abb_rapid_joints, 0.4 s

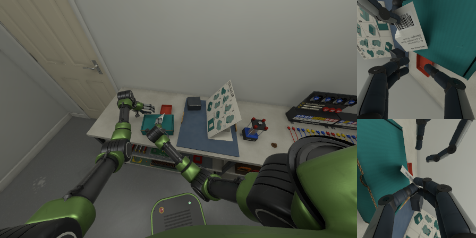R joints -35 12 93 -22 -80 42, 651 10 149, 95 -14 -29, 28 -5 96, 0, tips 0 -5 143, 12 2 145, -12 3 146. L joints -3 44 55 8 -85 -94, 749 62 157, 7 -75 -66, 27 65 -71, 30, tips 0 24 145, 12 -23 147, -12 -23 147. Torso joints 644. Base. Head -12 52. Camera 109 -15 843, 60 -13 -79, -21 -98 0
T_ROB_R: MoveAbsJ [-34.6,12.3,93.1,-22.2,-80.3,42.4], vmax, fine, tool0;
T_ROB_R: g_MoveTo 0.0;
T_ROB_R: Set_thumb [0.0,-5.0,143.3];
T_ROB_R: Set_index [11.5,2.3,144.9];
T_ROB_R: Set_middle [-11.5,2.6,145.8];
T_ROB_L: MoveAbsJ [-3.5,43.8,54.9,8.0,-84.9,-94.4], vmax, fine, tool0;
T_ROB_L: g_MoveTo 30.1;
T_ROB_L: Set_thumb [0.0,24.5,145.5];
T_ROB_L: Set_index [11.5,-22.9,147.0];
T_ROB_L: Set_middle [-11.5,-22.6,146.6];
Set_torso [644.2];
Set_base [0.0,0.0,0.0];
Set_head [-11.9,51.9];

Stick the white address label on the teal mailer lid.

T_ROB_R: MoveAbsJ [-34.6,12.3,93.2,-22.2,-80.3,42.4], vmax, fine, tool0;
T_ROB_R: Set_thumb [0.0,0.7,140.7];
T_ROB_R: Set_index [11.5,-4.7,141.6];
T_ROB_R: Set_middle [-11.5,-4.0,142.8];
T_ROB_L: MoveAbsJ [-3.7,44.2,54.6,7.1,-85.0,-97.7], vmax, fine, tool0;
T_ROB_L: g_MoveTo 30.2;
T_ROB_L: Set_thumb [0.0,24.8,145.6];
T_ROB_L: Set_index [11.5,-23.3,147.0];
T_ROB_L: Set_middle [-11.5,-23.3,146.9];
Set_head [-11.8,52.0];
